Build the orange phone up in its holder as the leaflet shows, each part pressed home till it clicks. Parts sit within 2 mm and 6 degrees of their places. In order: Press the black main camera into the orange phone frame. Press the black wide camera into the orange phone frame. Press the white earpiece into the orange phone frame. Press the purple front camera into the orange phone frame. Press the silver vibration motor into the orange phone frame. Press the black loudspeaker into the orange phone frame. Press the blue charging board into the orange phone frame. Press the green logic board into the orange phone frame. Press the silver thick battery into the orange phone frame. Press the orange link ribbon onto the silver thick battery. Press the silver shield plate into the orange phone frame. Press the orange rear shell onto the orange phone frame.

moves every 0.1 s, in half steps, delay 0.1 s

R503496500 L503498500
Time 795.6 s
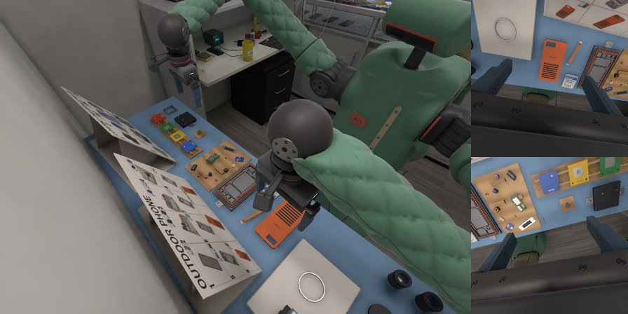C549 R457605416500600499435500576110e509540530 L524602307501600501435500576110e620601248

L512498502496506505500e507492498
L526498503492514509500e533474488
L537498505489518514500e550460484
L539500506487520516500e555460483
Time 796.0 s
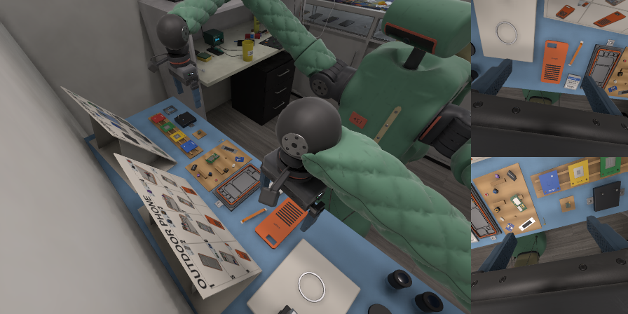C549 R457606416500600499435500576110e509540530 L527603308497600497440500580110e624598247

L538500508487520516500e553462486
L537500505487520516500e557460487
L536498506489520514500e556462489
L539496509489520514500e556462491
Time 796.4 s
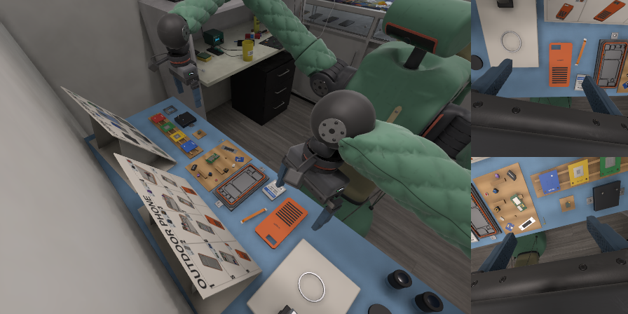C549 R457605416500600499435500576110e509540530 L534604309485598489452502588110e637589244

L538496510489520514500e550472492
L539494509489520514500
L539496509489522514500
R503498500 L539496509487522516500
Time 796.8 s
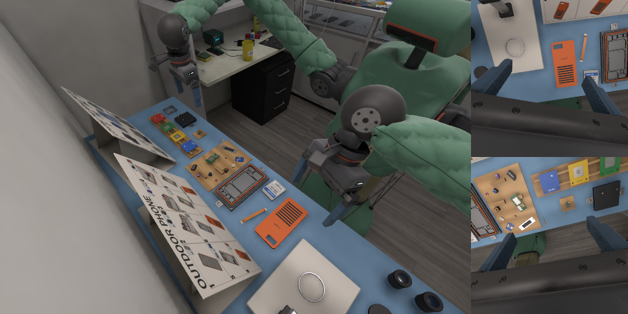C549 R457605416500600499435500576110e509540530 L542603310473595483465506593110e648582242

L538498508487520516500
L536498509489520514500
L536500509489520514500
L538498510487520516500
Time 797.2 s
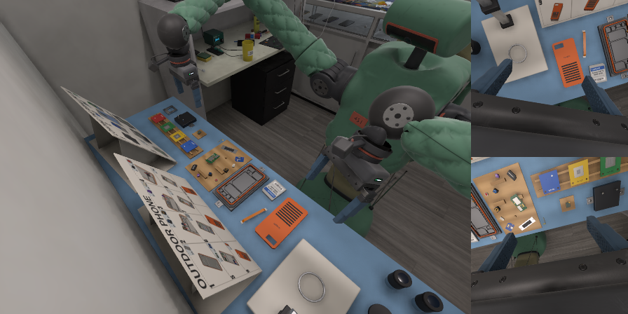C549 R457605416500600499435500576110e509540530 L549604312460590480479512597110e657584240

L536496509487520516500
L536496509489520514500
L538498510489522514500
L540498512489522514500e543532491
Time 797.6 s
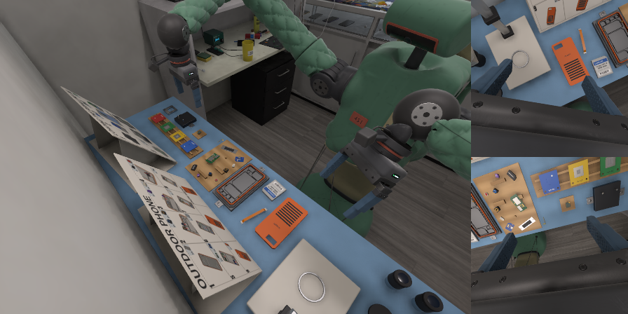C549 R457605416500600499435500576110e509540530 L556604314448583479491519598110e667587238

L540498512487520516500e543534491
L538498510487520516500
L531496510491516511500
hold
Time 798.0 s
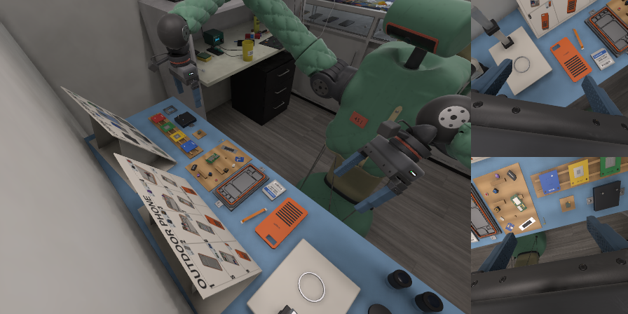C549 R457605416500600499435500576110e509540530 L564604316437575480503528596110e677592236

hold
L500500500500500500500
hold
hold
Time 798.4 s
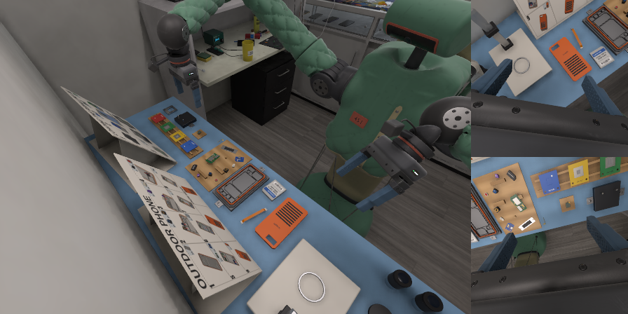C549 R457606416500600499435500576110e509540530 L564604316436574481505529596110e679593236

R506496499
R507498498
R507502495500498500500
R509506492500496500490
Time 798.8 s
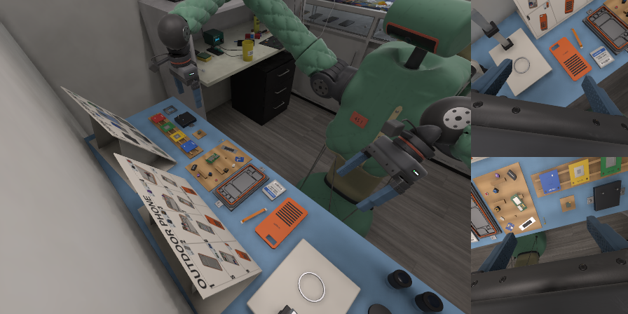C549 R457606415500600499435500576110e509540530 L565604316436574481505529596110e679593236

R512510489500494500500
R515514484500494500487
R518516481500494500500
R522518479500492500492
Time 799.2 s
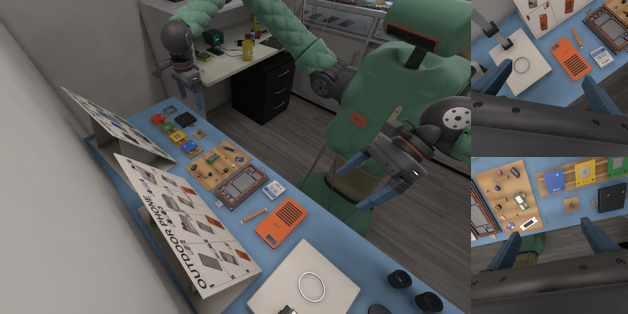C549 R459609413500600500432500573093e508540528 L564604316436574481505529596110e679593236

R525522476499492502500
R527524473499492502493
R528528472500492500500
R529532467500492500492
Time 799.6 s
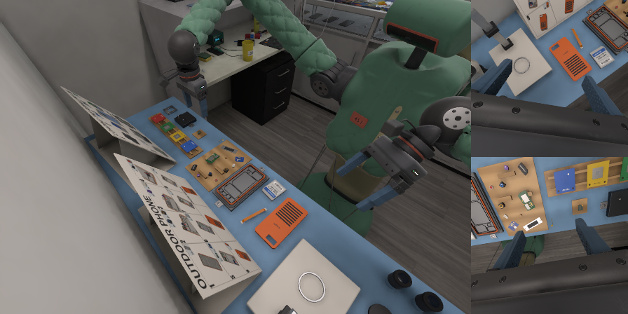C549 R464614408500600499428500569078e506539525 L564604316436574481505529596110e679593236

R528534466500494500500
R529536464500494500493
R531534466500492500500
R531532466500492500492
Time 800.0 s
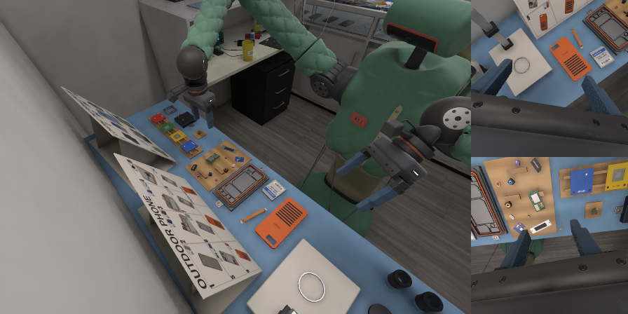C549 R469622400500600500425500566063e504538519 L564604316436574481505529596110e679593236

R532534467500492500500
R531538466499492502493
R531540466497492500500
R529538467498492499493
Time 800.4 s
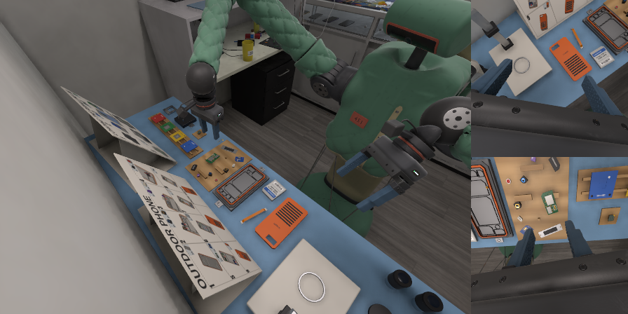C549 R475630393499600500421499561048e501536511 L565604316436574481505529596110e679593236

R528538469500494500500
R527538470500494500492
R527540473500492500500
R524542473498492499493
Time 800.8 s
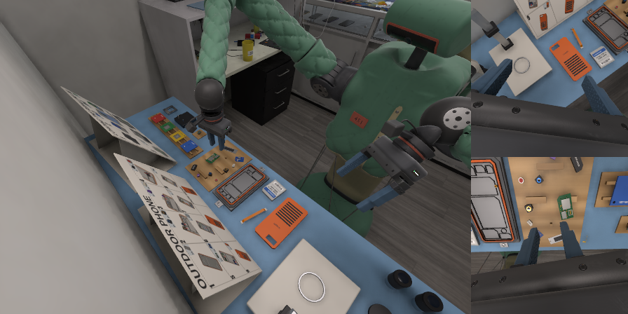C549 R481639387500600500418500557033e498535503 L565604316436574481505529596110e679593236

R523538475497492500500
R522538479499492502495e473518460
R521536484500492500500e471526466
R516536487500494500500e472526467
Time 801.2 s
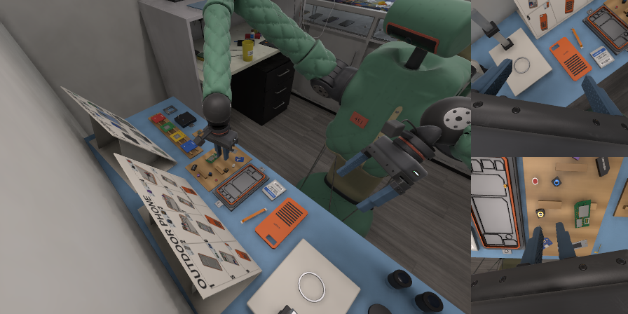C549 R485648382499600500415500552021e494536495 L565604316436574481505529596110e679593236

R510532490500494500500e480518471
R507528495500492500500e477526481
R506524499500492500500e472538490
R503520500e471540497
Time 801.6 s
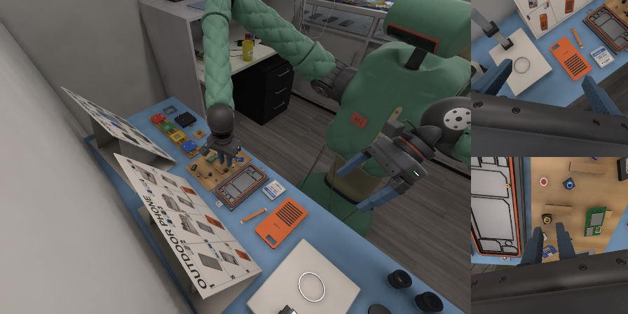C549 R487655380500600500412500547021e490541492 L565604316436574481505529596110e679593236

R503514500498496499500
R502508501
R502504501
hold
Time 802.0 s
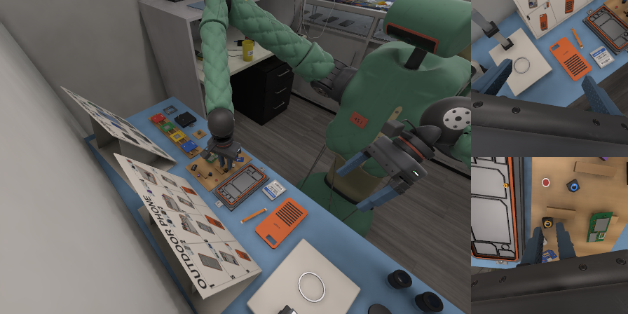C549 R487658380500600499411501545021e487546492 L565604316436574481505529596110e679593236

hold
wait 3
R504494501
hold
hold
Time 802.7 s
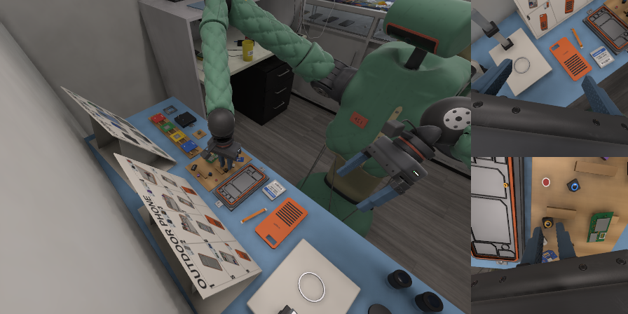C549 R487658380500600499411501545021e487546492 L565604316436574481505529596110e679593236

hold
R502500501
R502502501
R502504501
R502506501500500503500
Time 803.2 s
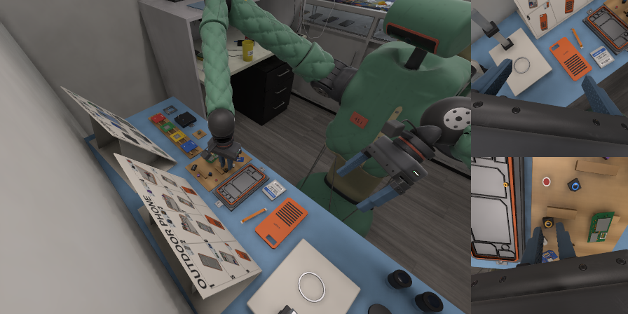C549 R487659380500600499411501545021e487546492 L565604316436574481505529596110e679593236

R501508498
R501506498
R500504500
R500502500
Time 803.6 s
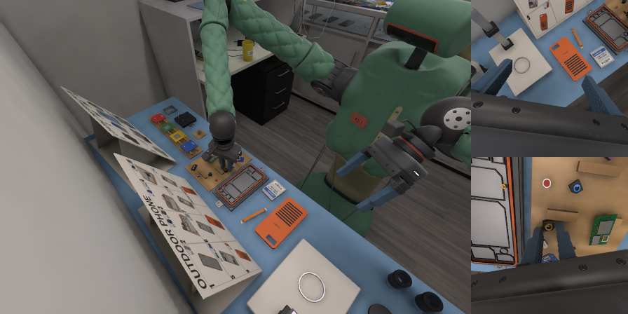C549 R487661379499600500411499545021e487546491 L565604316436574481505529596110e679593236

hold
R502498501
hold
hold
R502498501500500500497
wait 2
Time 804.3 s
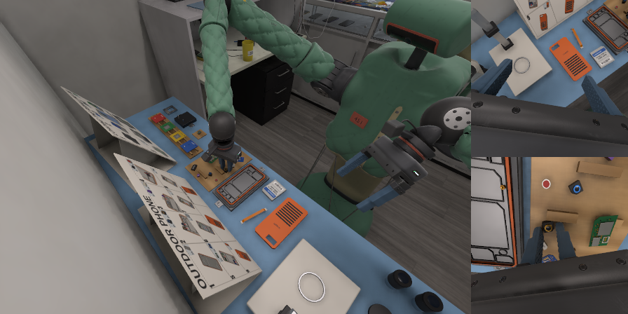C549 R487661379499600500411500545021e486547491 L565604316436574481505529596110e679593236

R502496501500500500497
hold
R502496501500500500497
hold
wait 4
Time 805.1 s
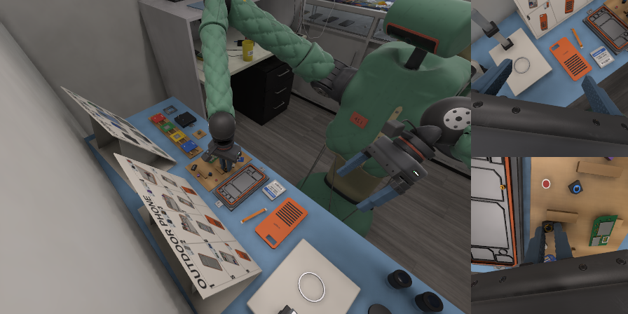C549 R487661379499600500411500545015e486547491 L565604316436574481505529596110e679593236

hold
R502496501
R502492501
R503484500500498500500
R503478500500494500500
R501474496500484500500
R502472491500476500500
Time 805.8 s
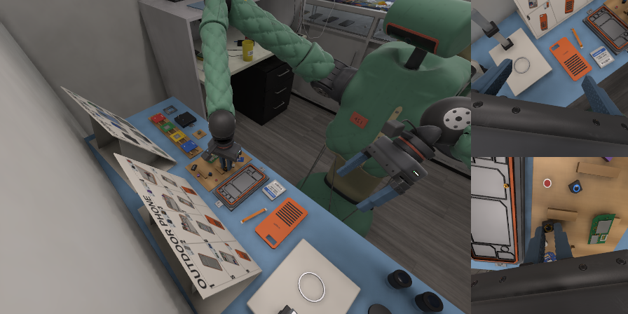C549 R487659379500600500410500544015e487546491 L565604316436574481505529596110e679593236

R504472483500468500500
R506476474497464500500
R507480467497462500500
R506482464500462500500
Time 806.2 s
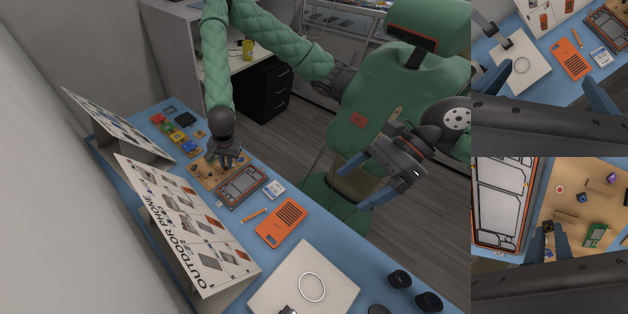C549 R487654375500600499403500523015e487546490 L565604316436574481505529596110e679593236

R506486458500462500500
R507490454498462499500
R509492454497462500500
R508494455499462502500e484516450
